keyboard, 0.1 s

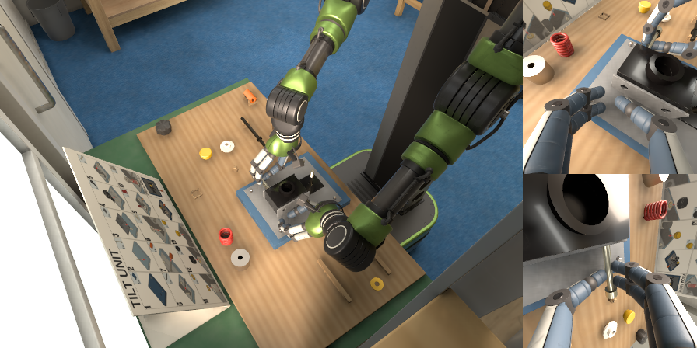R -30 820 538, -50 80 -32, -68 -60 -43, 5, tips 0 -12 145, 12 10 146, -12 10 146. L 39 826 414, -62 70 35, 50 2 87, 12, tips 0 16 145, 12 -15 147, -12 -12 145. Base. Camera 886, -3 83 56, 100 4 0

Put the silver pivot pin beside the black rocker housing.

R> s1 x5 L> z2 middle 0 -1 0
